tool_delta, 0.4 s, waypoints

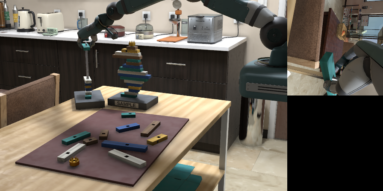R -262 253 1720, -17 72 67, -97 -1 -24, 11, tips 15 29 124, 15 66 125, 6 45 62. Base. Camera 526, 0 27 96, 100 1 0

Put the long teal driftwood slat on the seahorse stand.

R554500556500500500489t501519494i503481494m500500500 B500500500
